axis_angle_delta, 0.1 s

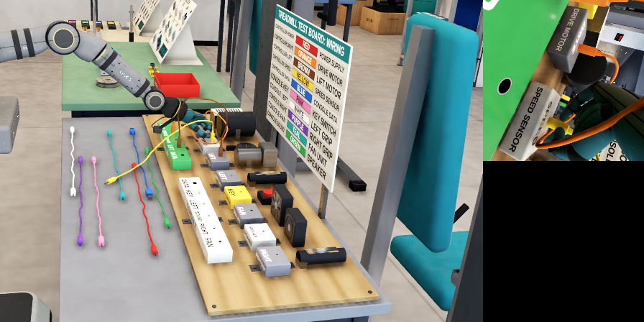R 751 19 857, 61 -55 -57, 66 75 -1, 6, tips 12 26 91, 15 51 94, 5 38 53. Base. Camera 352 -1774 1542, 25 89 -38, 97 -24 7

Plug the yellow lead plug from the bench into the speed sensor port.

position: -1.9 1.8 2.0; gripper: 1.5; thumb: 0.0 -0.5 0.1; index: -0.1 0.7 -0.2; middle: 0.0 -0.2 0.6
base: 0.0 0.0 0.0
